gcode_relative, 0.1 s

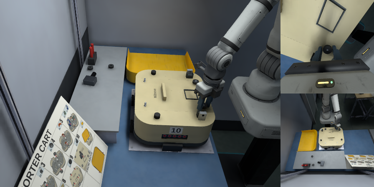R 375 161 156, 0 0 -100, -84 -55 0, 35. Base. Camera 664 857 769, -3 -78 -63, -100 -1 6

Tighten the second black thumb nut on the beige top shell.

G91 G1 X-0.8 Y-0.3 Z-0.1 A-0.1 B-0.2 C12.9 S35.0
